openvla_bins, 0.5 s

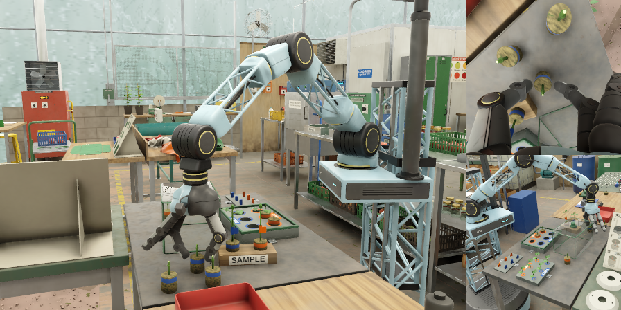R -89 240 996, 0 99 17, -94 -5 34, 41, tips 0 -34 176, 30 123 158, 0 31 178, -30 123 158. Base. Camera 451, -1 -99 -16

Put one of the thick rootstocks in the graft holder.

128 130 128 128 128 128 56 128 132 128 128 128 128 128 125 128 128 129 127 128 128 128
